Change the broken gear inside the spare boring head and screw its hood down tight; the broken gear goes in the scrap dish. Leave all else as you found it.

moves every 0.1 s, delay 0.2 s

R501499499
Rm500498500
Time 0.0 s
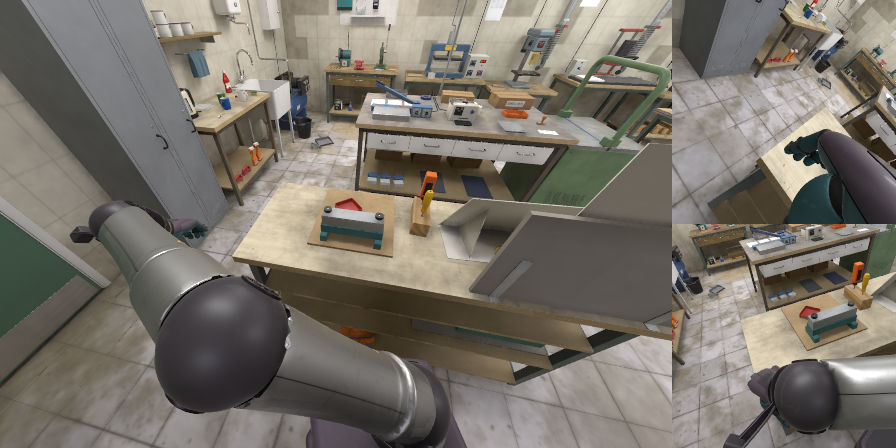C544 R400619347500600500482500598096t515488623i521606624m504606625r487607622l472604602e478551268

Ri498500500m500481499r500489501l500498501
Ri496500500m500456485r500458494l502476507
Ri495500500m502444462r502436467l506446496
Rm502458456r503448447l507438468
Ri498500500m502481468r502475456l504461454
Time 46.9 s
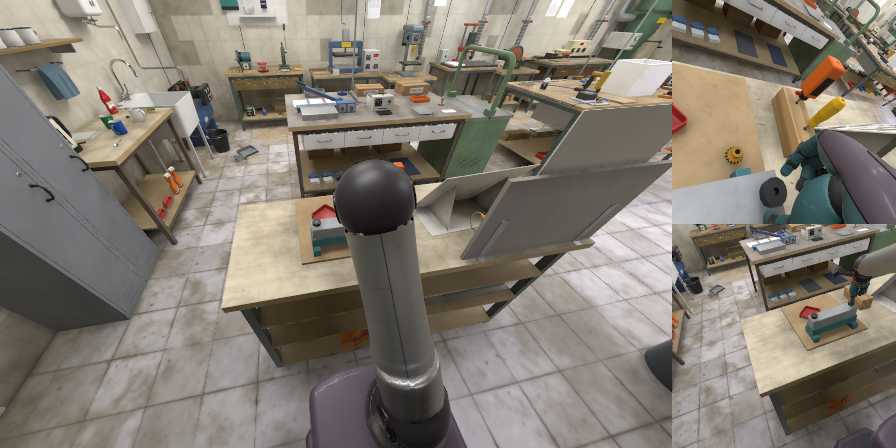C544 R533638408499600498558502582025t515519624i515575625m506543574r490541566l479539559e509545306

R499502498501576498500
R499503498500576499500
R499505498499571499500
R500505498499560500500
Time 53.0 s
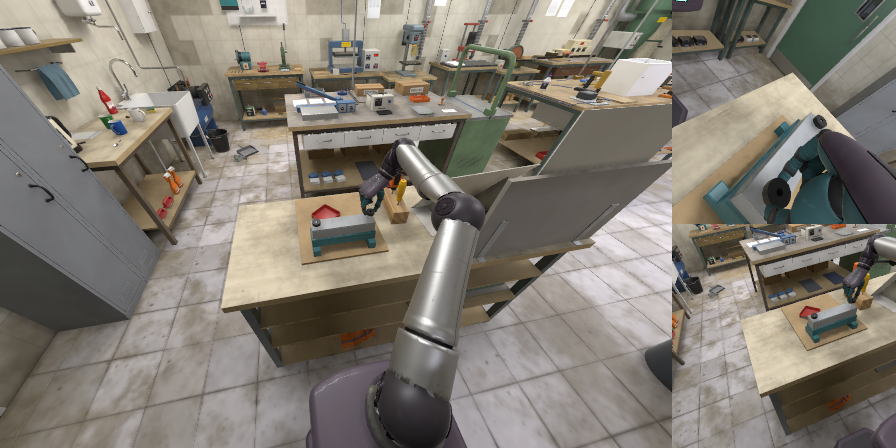C544 R532636408500600500410500457015t515525624i515564625m506545563r490543556l478542551e563579336

R500499499
R500497497
R501494492500502500500
R503492483500505500500
R507495470500509500500
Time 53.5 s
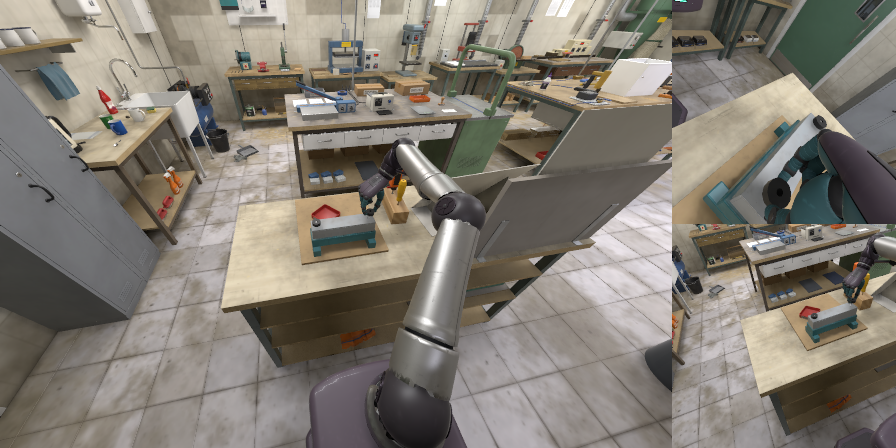C544 R532636407500600500410500457015t515525624i515564625m506545563r490543556l478542551e563579335

R509503458500513500500
R511516448500519500500
R511530445500523500500
R510542448500527500500
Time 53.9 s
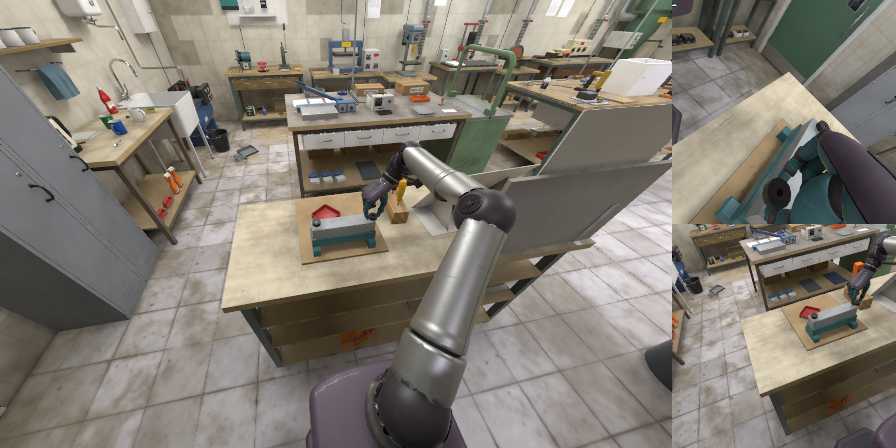C544 R534635398500600500406500466015t515525624i515564625m506545563r490543556l478542551e569571327

R508551456500528500500
R506556465500527500500
R505555475500524500500t499513497
R503549483500519500500
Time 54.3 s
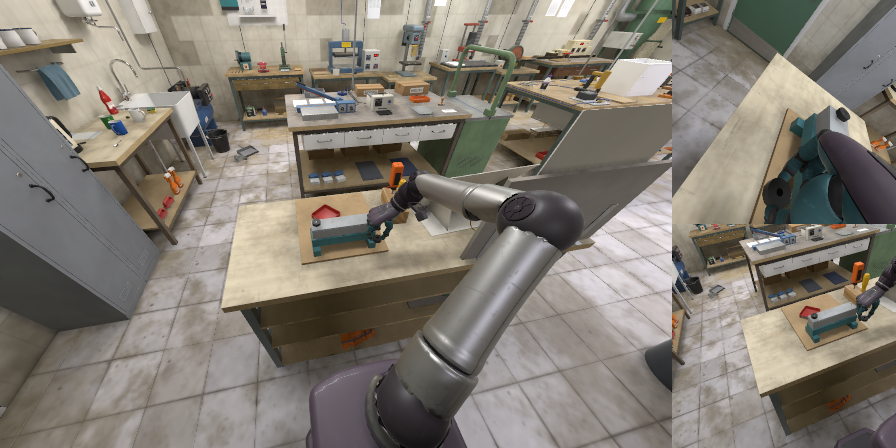C544 R537649383501600500400501495015t515525624i515564625m506545563r490543556l478542551e576560311

R502540489501514501500
R501532493501510500500
R500524496501507500500
R500519498500505500500
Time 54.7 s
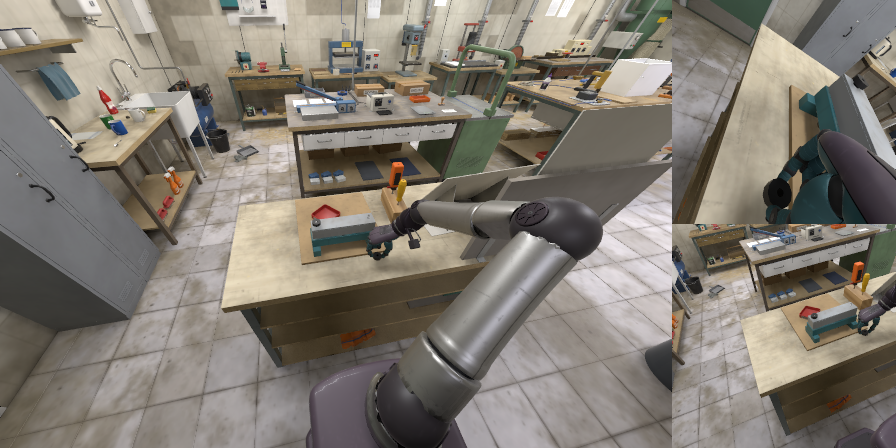C544 R538665377500600500401500516014t514525624i515564625m506545563r490543556l478542551e580560307

R500514499
R500511499
R500509499
R500507499t502513497
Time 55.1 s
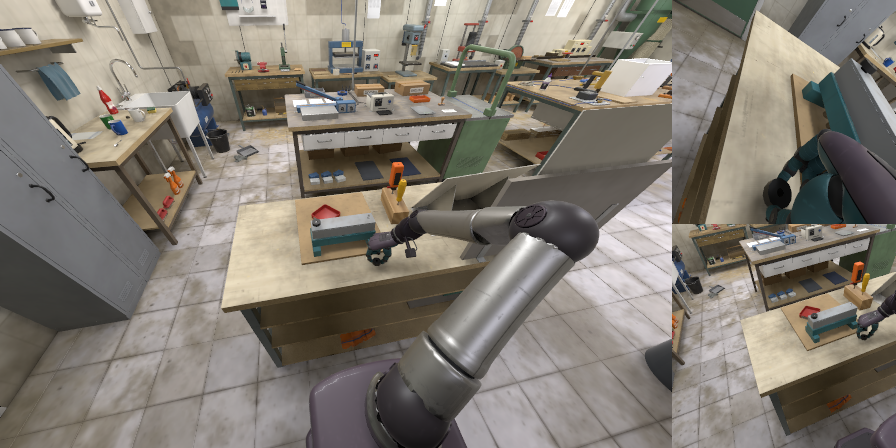C544 R538671377500600500402500522014t514525624i515564625m506545563r490543556l478542551e582563309

R500505499
hold
hold
hold
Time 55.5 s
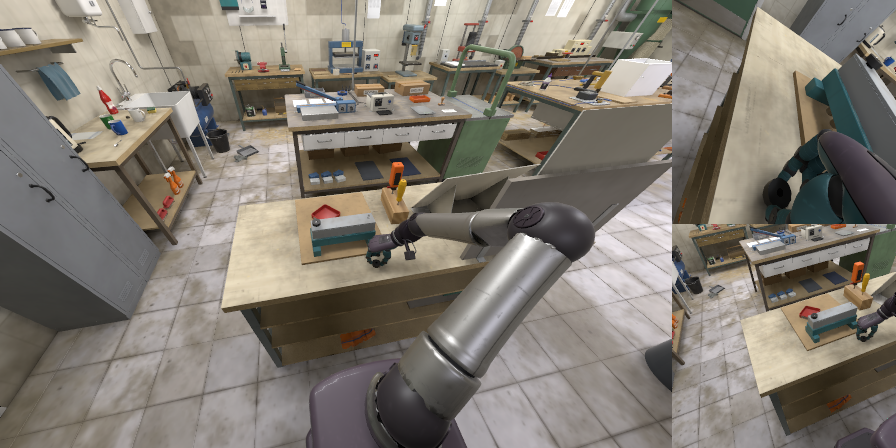C544 R538674377500600500402500522015t514525624i515564625m506545563r490543556l478542551e583565310

hold
hold
R499500499
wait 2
R499499499t501507498i501492498
R499498499t500501500i500499500
Rt500498500i500502500
Rt500496500i500504500
Rt500492500i500510500m500500502r500499502l500499501
Ri500510500m500499506r500497503l500499503
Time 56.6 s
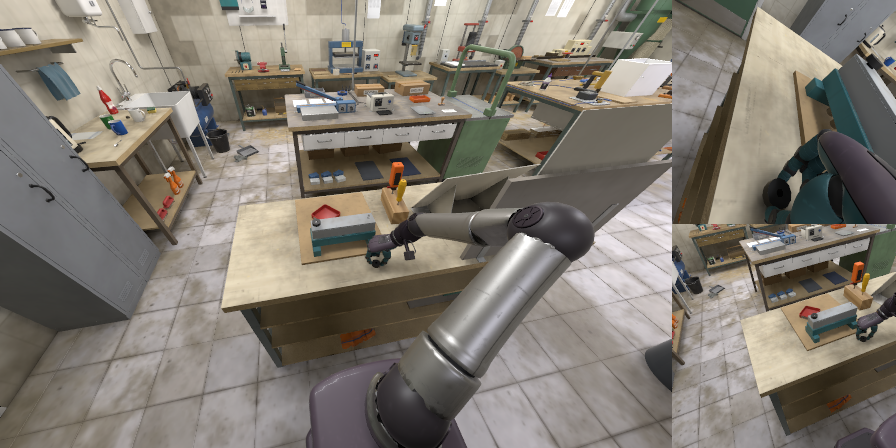C544 R538673377500600500402500522017t514523625i515565626m506545563r490543556l478542551e583565310

R500499499t501498500i500507500m500498507r500498506l500498503
Ri500502500m500499507r500499505l501498506
R500495499t501502500i500499500m500500506l501499503
R500487499r500500502
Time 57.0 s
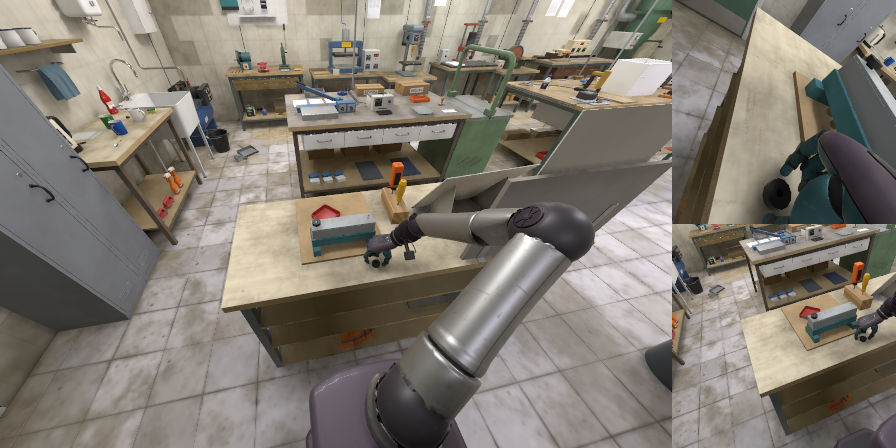C544 R538673377500600500402500522028t514516624i515576626m506543568r490540559l478541553e583565310

R498475499500501500500t500501500r500500502l500500502
R496463500500502500500r500500502
R489453503500504500500m500500501r500500502
R482446506500507500500r500500502l501500501
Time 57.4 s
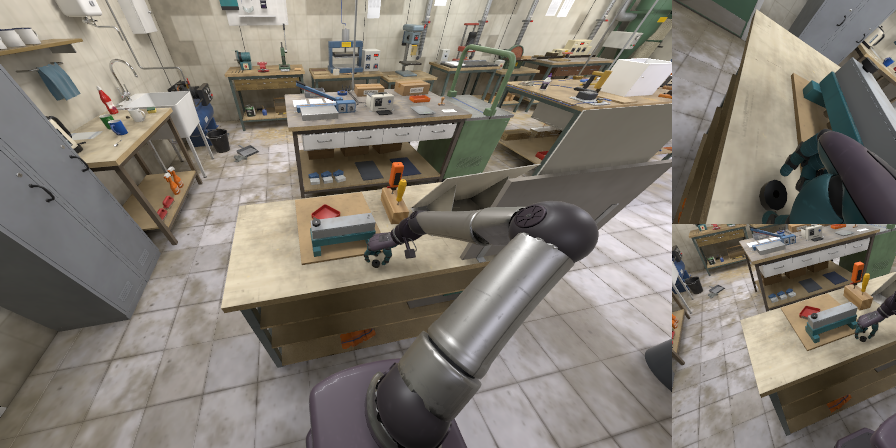C544 R538670377500600500402500522026t515518624i515575626m506543574r490540563l478540557e582563308

R471445510500510500500l501500501
R462448513500514500500
R453454516500518500500
R448461519501522500500
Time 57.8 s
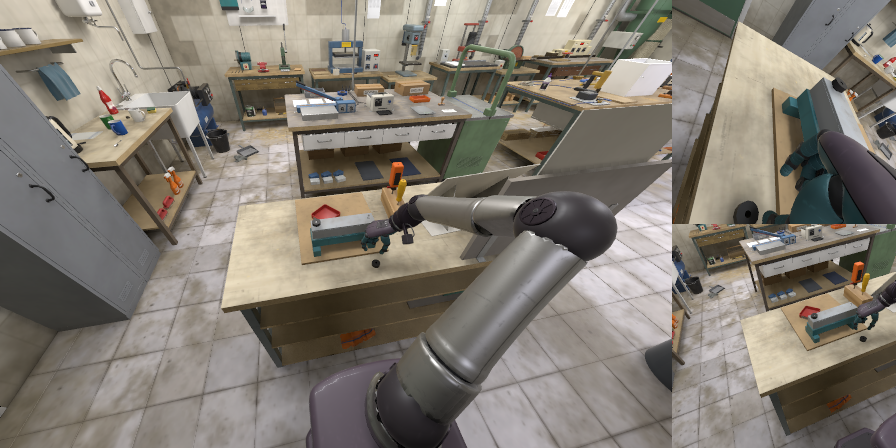C544 R533654379500600500404500528025t515518624i515575626m506543574r490540566l479539559e575554303

R443467520501525500500
R441473521501529500500
R439479521500531500500
R438484522500532500500
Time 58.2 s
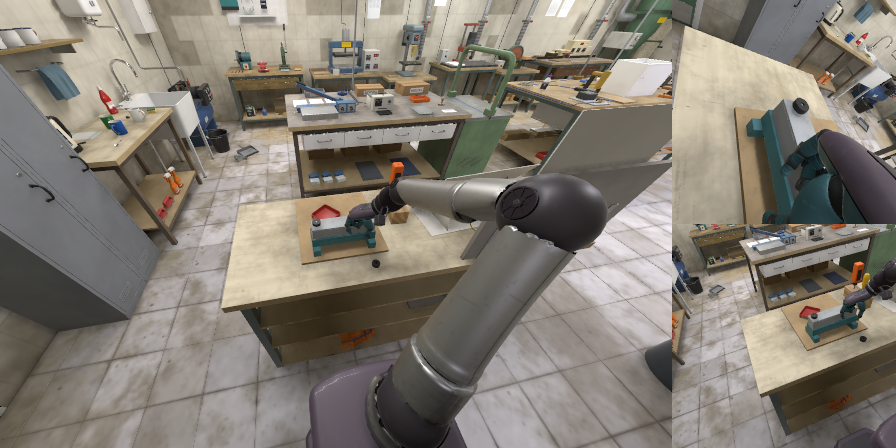C544 R517641385500600500413501549025t515519624i515575626m506543574r490541566l479539559e562546300

R440487522501530500500
R445490521502526500500
R453493517502521500500
R464495513501515500500
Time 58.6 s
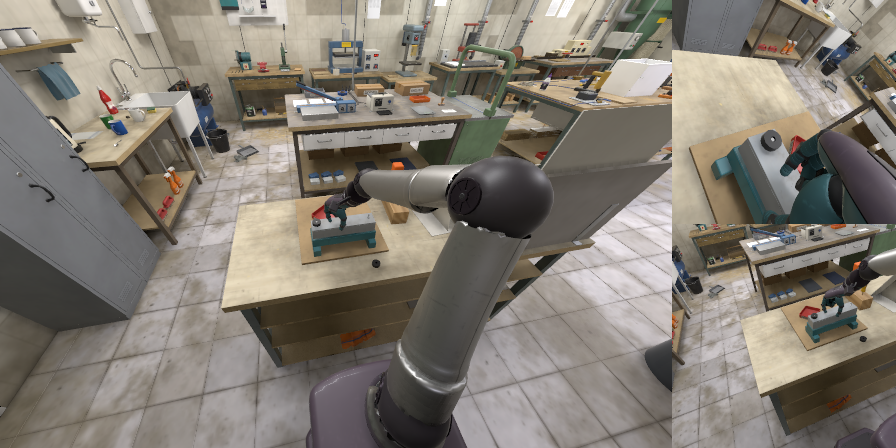C544 R498635393501600498435502576025t515519624i515575626m506543574r490541566l479539559e544541301

R476497508501509500500
hold
hold
hold
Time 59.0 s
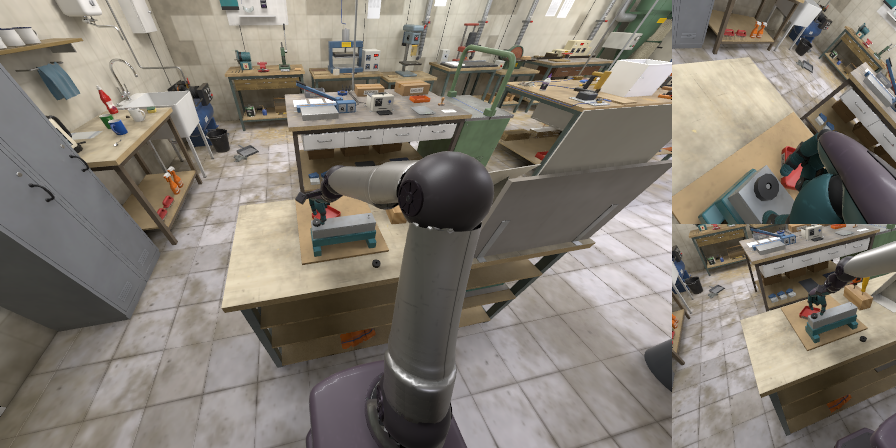C544 R485633398500600499451501587025t515519624i515575626m506543574r490541566l479539559e531541303

hold
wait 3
R502499499
hold
hold
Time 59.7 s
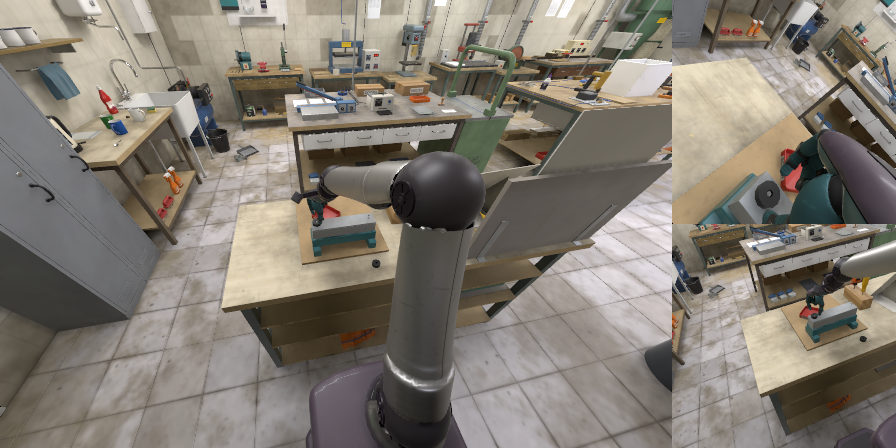C544 R483633398501600500452500588025t515519624i515575626m506543574r490541566l479539559e530541303

hold
R500505501500497501500
R499511502500493501500
R500515502500492501500
R501514501
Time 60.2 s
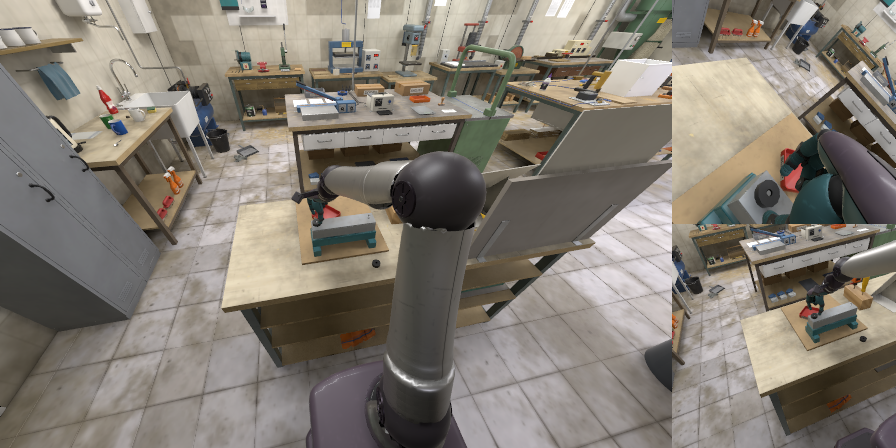C544 R483634398500600500451500587025t515519624i515575626m506543574r490541566l479539559e530541303

R501511500
R500509499
R501507499
R501505499t500506500i500494500
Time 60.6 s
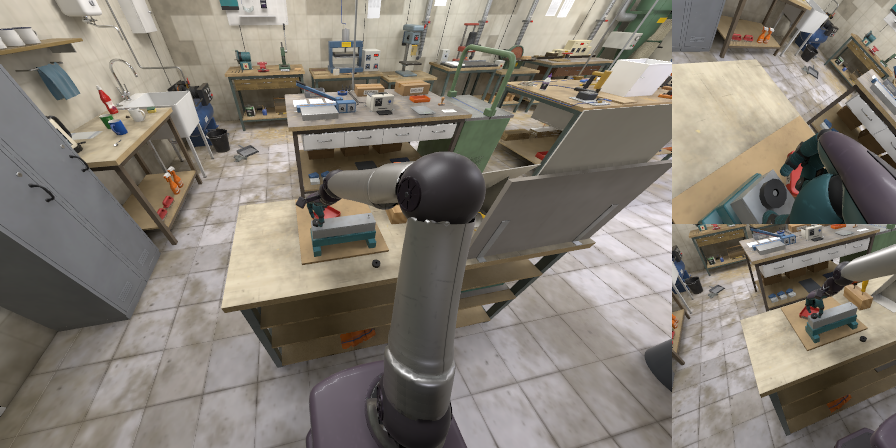C544 R483638399500600500445500584025t515519624i515575626m506543574r490541566l479539559e533543307

R501504499t500512500i500488500
Rt500512500i500488500
Rt500504499i500495499
Rt501516495i502484494m500500498r500500498l500500499
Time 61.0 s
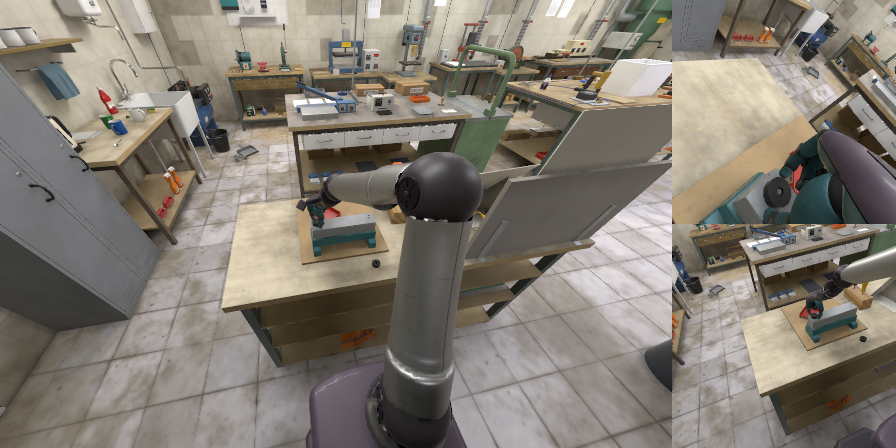C544 R483640399500600500445500584018t515524625i515570626m506543574r490541566l479539559e533544308

R501501499t503529489i505471488m500500497r500500497l500500497
Rt504535485i506466484
Rt504534486i506467485m500500497r500500497
Rt504534485i506466484m500500497r500500497l501501498
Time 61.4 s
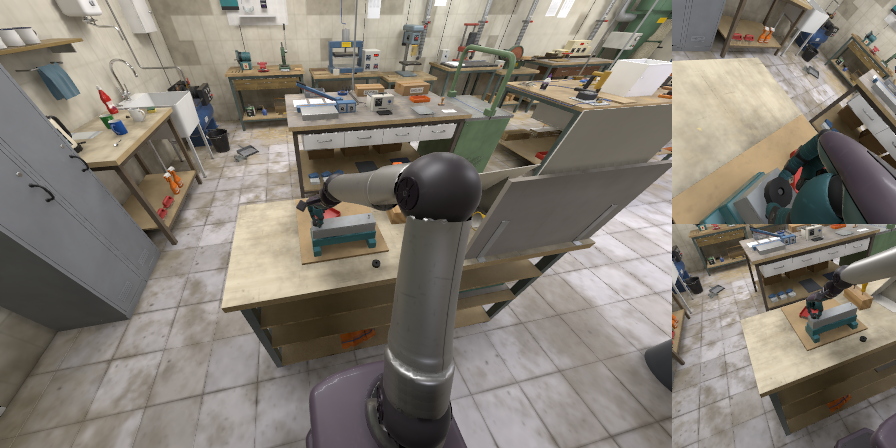C544 R483641399500600500445500584012t515527624i515566625m506543573r490541565l479539558e533544309

R500500499500498500500t504534486m500500497l501501498
R500499499500496500500m500500497r500500497l501501498
R500500499500490500500m500500497l500500498
R500500499500481500500
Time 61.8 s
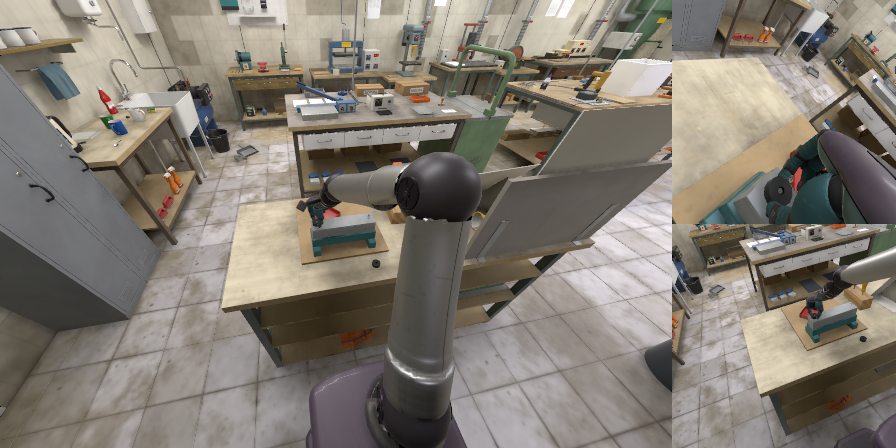C544 R483641399500600500445500584012t515528624i516566625m507543569r490541561l479540555e533544309

R500500499500471500500m500500497r500501497l500500498
R500500499500462500500
R500500499500457501500
R500499499500454501500m500501498r500501499l500501499
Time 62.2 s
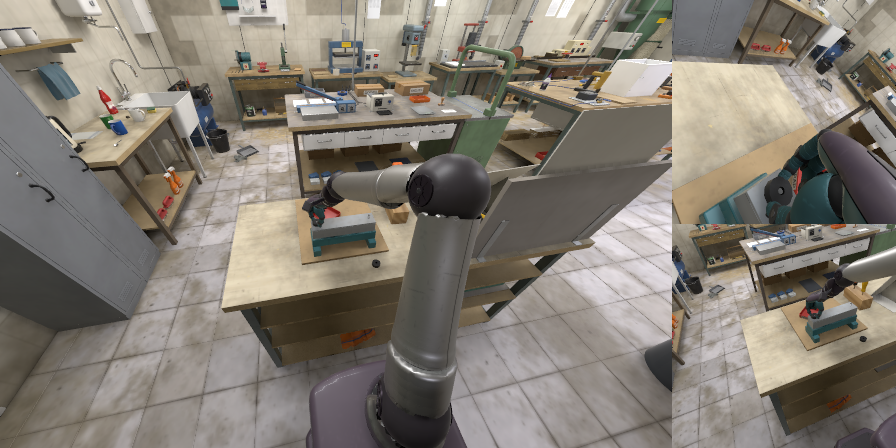C544 R483641399500600500432500573012t515528624i516566625m507543566r490541559l479540553e539546312

R500499498500452501500
R500499498500452501500
R500500498500451501500m500501499r499501499
R500500498500452501500
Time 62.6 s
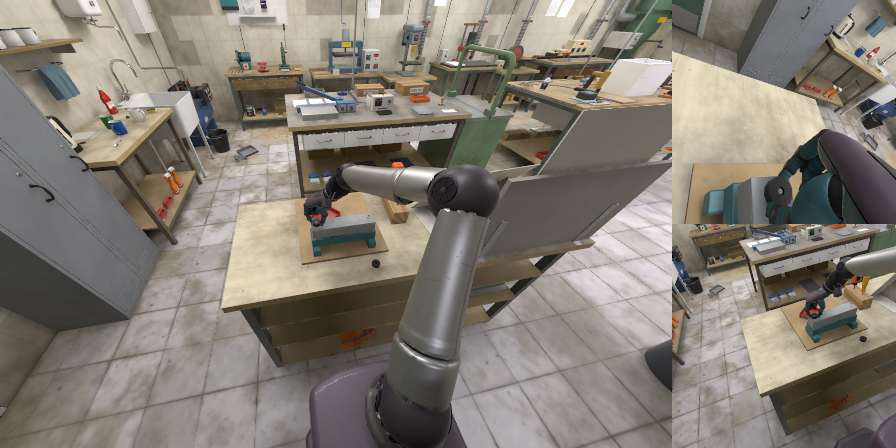C544 R483641399501600500405500532012t515528624i515566625m507544563r490542557l478541551e551556322

R500500498500452500500
R500500498500452500500
R500499498500454500500
R500500498499459500500
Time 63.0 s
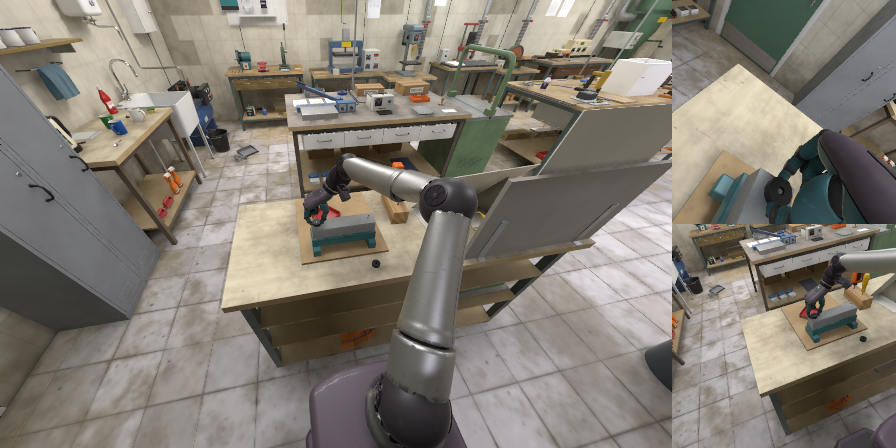C544 R483641399500600501402500479013t515528624i515566625m507545562r489543556l478542551e552569333

R500500498499468500500
R500500497499478500500
Rt502518494i503482494
R500500498500497499500t500501500i500500501
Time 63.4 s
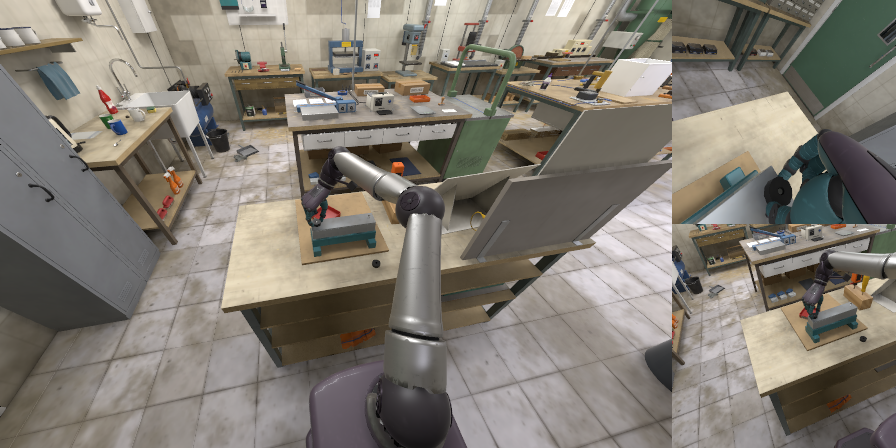C544 R483641399499600500422500437013t515528624i516565625m507545562r489543556l478542551e544579341

R500499498500508499500t500498500i500502500
R500497498500520499500t500497500i500504500
R501496499500535500500t501493500i500509500m500499503r500499502l500499501
R500494499500552500500t501493500m500499506r501497503l501497503
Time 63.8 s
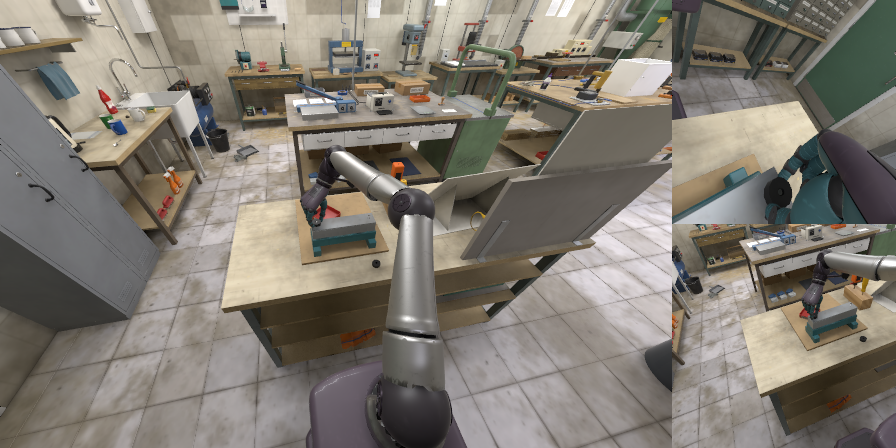C544 R483641398500600500427500432016t515525624i516567626m507545562r489543556l478542551e542581343

R501494499500565500500i500504500m500500507r500498506l501498505
R501494499500572501500t500499500m500500506r500499504
R501495500501575501500m500500505r500500503
R502496500501576501500m500499504r500500502l500500502
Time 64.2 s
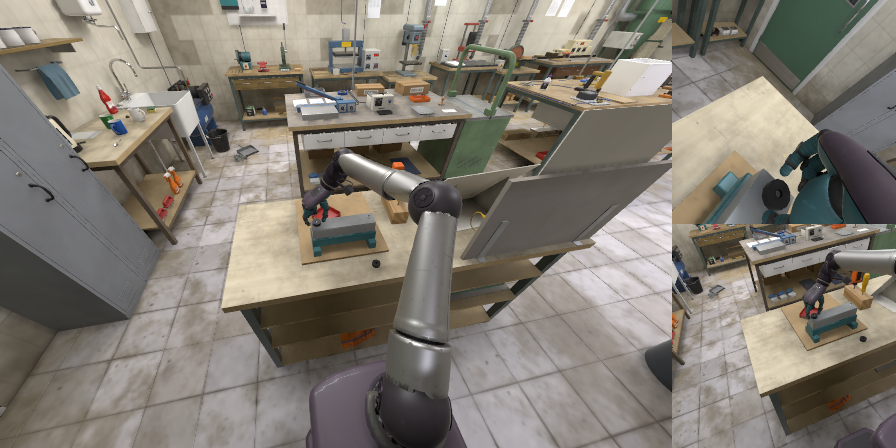C544 R482640398501600500404501474026t515518624i516575626m507544568r490540559l479539554e551570334

R502497500501572500500i499500500r500500502
R502497500501564501500m500500502r500500502l500500502
R502496500502555501500r500500502
R502496501502550501500r500500502l500500502
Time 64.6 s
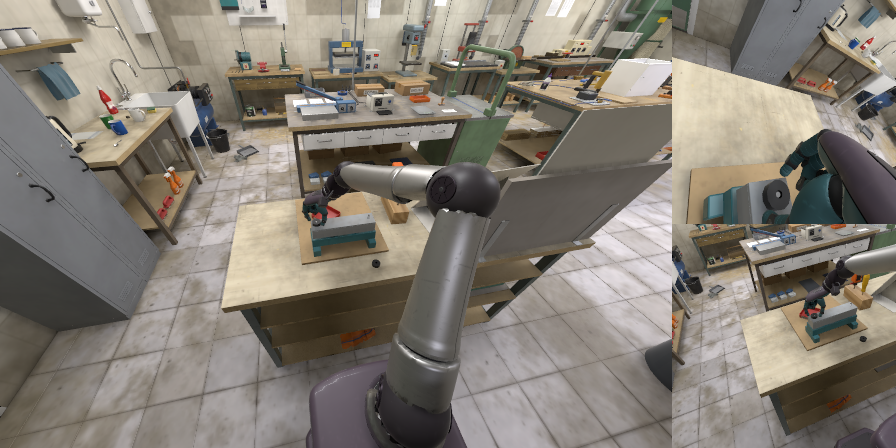C544 R482639399501600498415502553025t515519624i515574625m507544573r490540563l478539557e546551317

R502495500502547500500r500500502
R501495500502545500500
R501495500501544500500
R501496501501547500500l501500500
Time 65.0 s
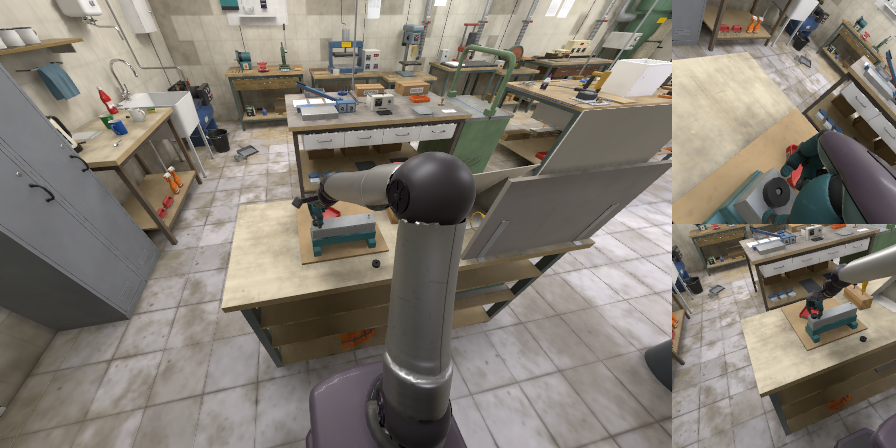C544 R483639399500600498459501591026t515519624i515574625m507544574r490540565l478539559e527542305

R502497501501552499500
R501497501501558499500
R501497500502564498500
R501498500502570498500
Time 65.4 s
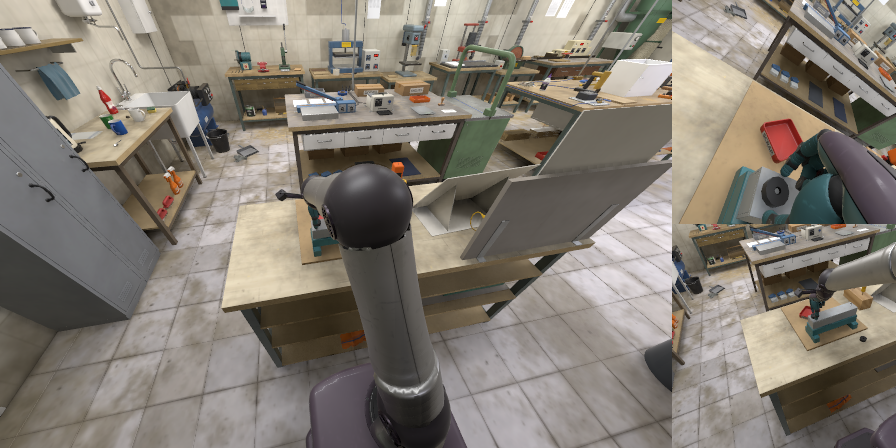C544 R483639399499600498509502600026t515519624i515574625m507544574r490540566l479539559e506543298

R501499499501574498500
R500501499501576498500
R500502498500576499500
R500504497500572499500
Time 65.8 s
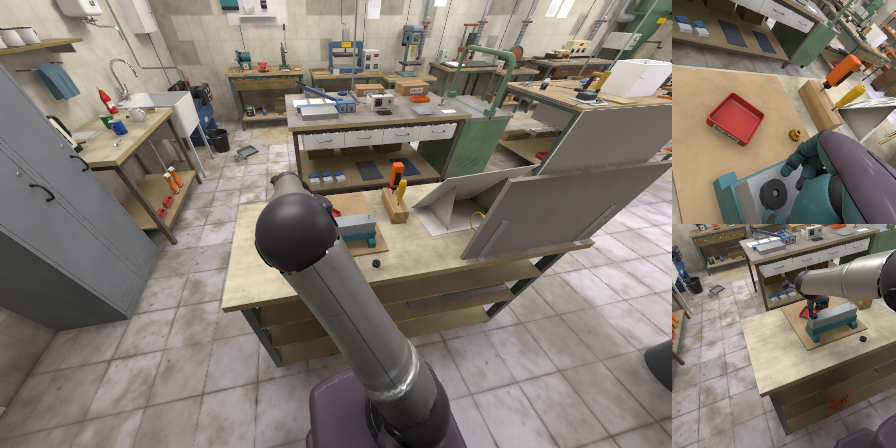C544 R484639399499600499574501567026t515519624i515574625m507544574r490540566l479539559e486553299

R500504497499560499500
R500504497499546499500t499508500i500491500
R500502498499531500500t500512500i501488500
R501501498499519500500t500512500i501488500
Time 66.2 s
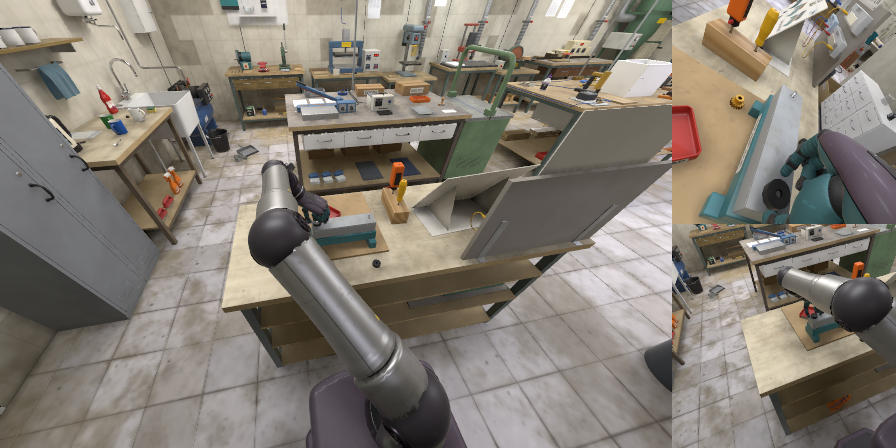C544 R484640399500600501600501493026t515519624i515574625m507544574r490540566l479539559e478570313

Rt500499500i500497500
Rt501509497i501489496m500500499r500500499
Rt503524492i504477491m500500497r500500497l500500498
Rt505537485i506467484
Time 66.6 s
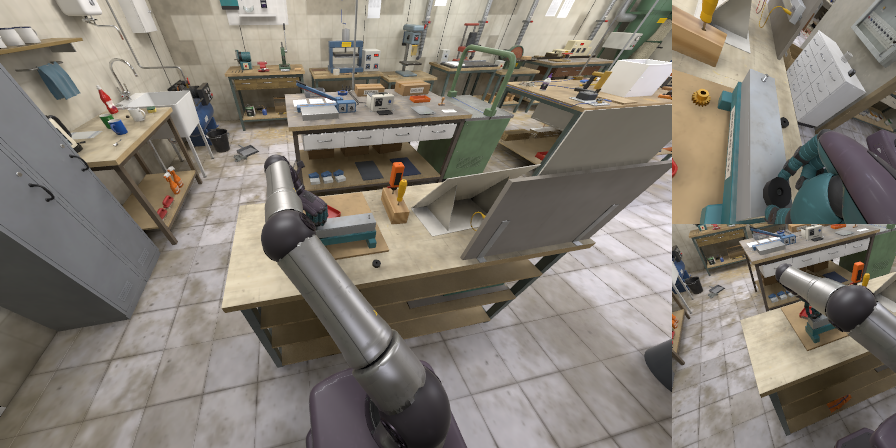C544 R484641399500600500594500466016t514524625i515567626m507544574r490540566l479539559e479577320

Ri506467484m500500497r500500497l501500497
Rt504535486i505467485m500500497r500500497
R501499499500498500500t503529490i504473489m500500497l501501497
R501499499500495500500t503524492i504477491m500500497r500500497
